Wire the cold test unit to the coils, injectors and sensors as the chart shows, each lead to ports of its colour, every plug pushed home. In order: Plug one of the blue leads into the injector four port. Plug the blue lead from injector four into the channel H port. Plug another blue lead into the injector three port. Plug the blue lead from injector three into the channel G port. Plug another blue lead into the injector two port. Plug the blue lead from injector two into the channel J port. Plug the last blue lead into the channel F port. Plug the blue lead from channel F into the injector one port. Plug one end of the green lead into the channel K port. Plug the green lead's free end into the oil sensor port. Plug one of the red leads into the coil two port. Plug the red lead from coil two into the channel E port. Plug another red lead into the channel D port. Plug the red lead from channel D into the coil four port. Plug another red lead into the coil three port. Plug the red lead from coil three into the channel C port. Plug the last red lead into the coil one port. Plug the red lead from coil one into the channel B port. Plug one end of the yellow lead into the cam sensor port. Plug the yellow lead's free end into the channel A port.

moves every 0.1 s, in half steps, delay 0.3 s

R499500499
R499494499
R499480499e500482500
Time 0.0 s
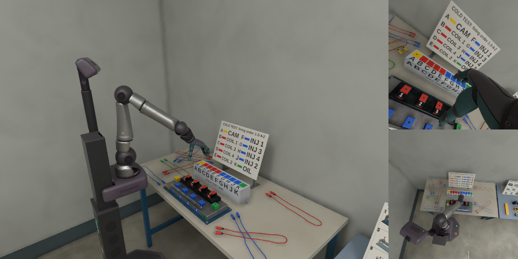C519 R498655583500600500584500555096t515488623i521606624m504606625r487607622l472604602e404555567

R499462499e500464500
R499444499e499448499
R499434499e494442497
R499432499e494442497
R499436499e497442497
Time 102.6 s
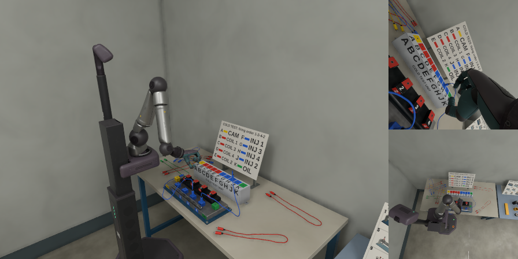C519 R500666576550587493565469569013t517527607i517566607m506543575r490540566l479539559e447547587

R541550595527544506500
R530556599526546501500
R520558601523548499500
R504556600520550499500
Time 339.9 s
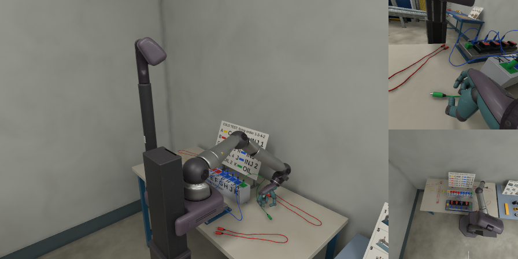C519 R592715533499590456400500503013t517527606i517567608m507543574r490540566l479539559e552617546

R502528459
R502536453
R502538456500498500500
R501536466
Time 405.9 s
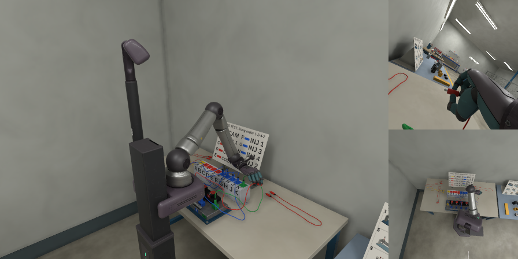C519 R579682541531577445535436432001t517534606i519557608m506545563r490543556l478542551e519580567

R432476555470464522500
R432478558470464522500i502491494
R432482558470464524500m500500501
R431486559470464524500
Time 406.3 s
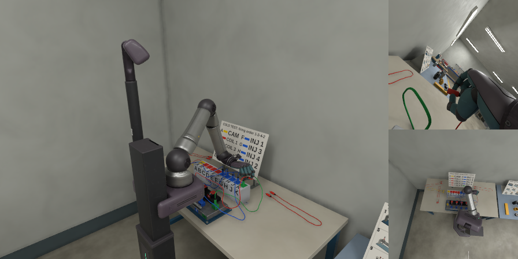C519 R569678548533572439553433449002t518534606i519557608m506545562r490543556l478542551e513578570

R430488561469464523500
R430490561469464523500
R430492561469466523500
R430494561469466523500
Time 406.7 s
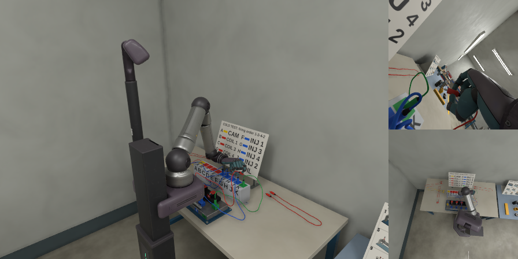C519 R557675559537566434572435476002t518534606i519557608m506545563r490543556l478542551e503575573

R430496561469466523500
R431498559467464525500
R431498559467464525500
R432498558466464523500
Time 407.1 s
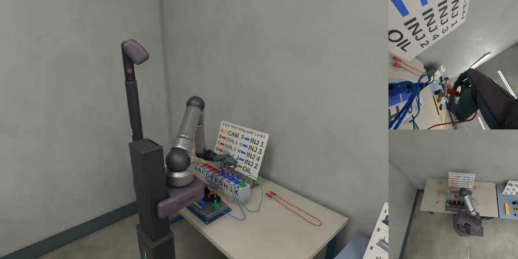C519 R546674570542559431582443502002t518534606i519557608m506545563r490543556l478542551e496574574

R432498555467466522500e461496508
R434500553467464525500
R435500552467464525500
R436500550467464525500
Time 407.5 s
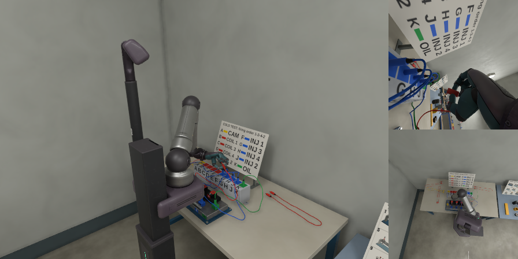C519 R536673579549552430586457528002t518534606i519557608m506545563r490543556l478542551e490573576

R438500549466464523500
R440500549466462523500
R446502548467462522500
R469510553473466519500
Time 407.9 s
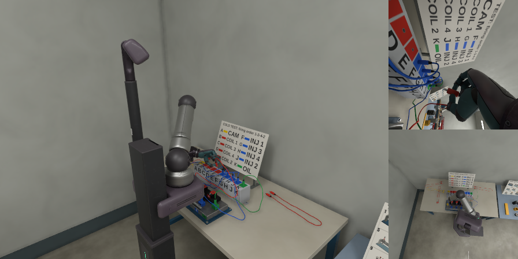C519 R526673588556546431582476551002t518534606i519557608m506545563r490543556l478542551e486572576

R495518557477472514500
R529532563482480511500
R555542565
R569548561t500509496i502490494
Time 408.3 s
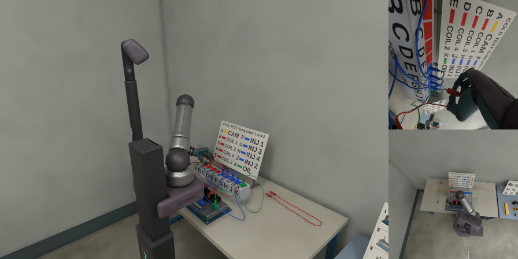C519 R520674597564541435573494569002t518534606i519557608m506545563r490543556l478542551e484572576

R568550553t500511495i502488493
R555542538t501513493i502486491
R538534523t502514492i501485490
R521522513t503516491i500484489
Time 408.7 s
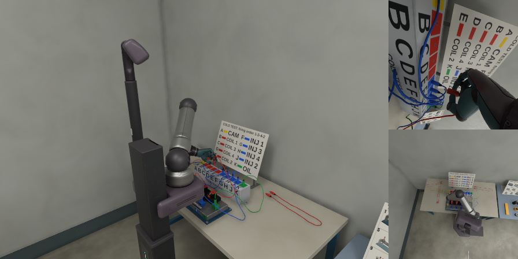C519 R529682608566539436569500572002t517534606i521557608m506545563r490543556l478542551e489580580

R510514504t503512494i501487492m500500499
Rt502507497i500491495
R501502499
Ri502491495
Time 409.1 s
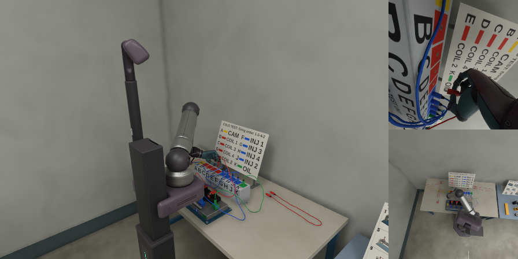C519 R534686611566540436569500572001t517534606i519557608m506545563r490543556l478542551e491584583

hold
hold
hold
R500508497501498499500
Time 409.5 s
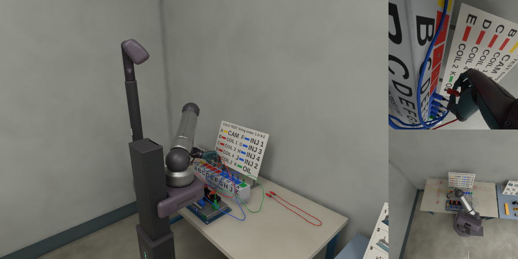C519 R534687611566540437569500572002t517534606i519557608m506545562r490543556l478542551e491585583

R498518496
R498526496503500497500
R497528497505500497500
R497524497
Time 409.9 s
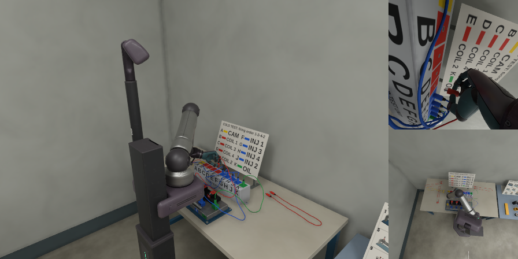C519 R534688611567540437569499573002t517534606i519557608m506545562r490543556l478542551e491586583

R497520497
R498516496501500499500
R498514496503500497500
R498514496
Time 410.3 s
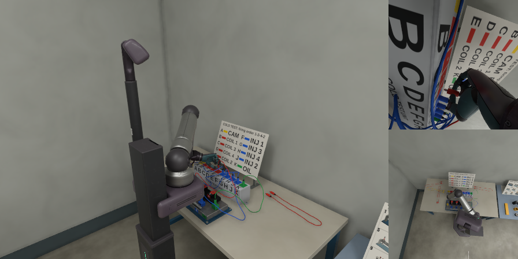C519 R534692611567540438569497573002t517534606i519557608m506545562r490543556l478542551e490589585

R498514496504500496500
R497516495504500496500t502509496i502490494m500500501
R497516495505500494500t502510495i502488493
R498518493t503512494i502486491
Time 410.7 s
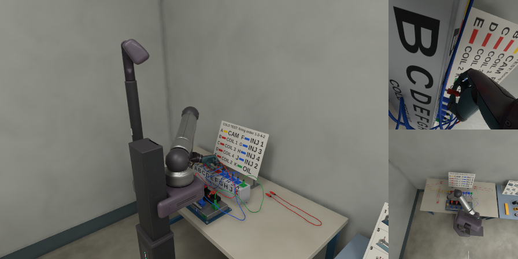C519 R534694611568540438569495572002t517534606i519557608m506545562r490543556l478542551e490592586

R498520493t503514493i501485490
Rt504515492i502483489
R498516493t505517491i503482488
R500510494
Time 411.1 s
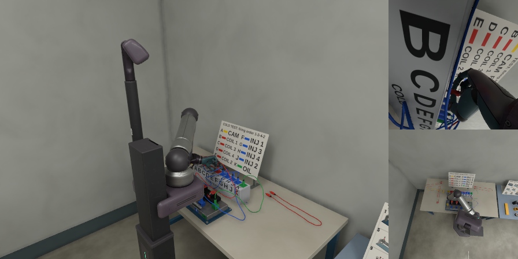C519 R534696611569539439569490572001t516535605i520557607m506545563r490543556l478542551e489594587

hold
hold
R500502497495500506500t503509496i502490495
R500498500492500509500t501500500i500499500
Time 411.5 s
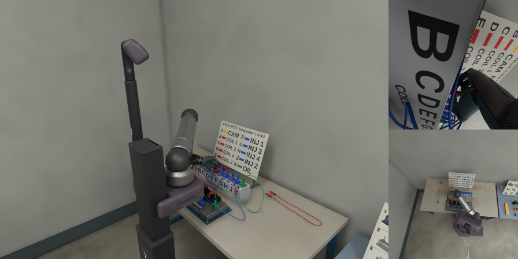C519 R534697611569539440569490572001t516535605i519557607m506545563r490543556l478542551e489595588

R500496500492500509500t500498501i500502500
Rt500496500i500503499
Rt500491500i499509499m500499503r500499502l500499501
Rt501491500i499510500m500499506r500497503l500498505
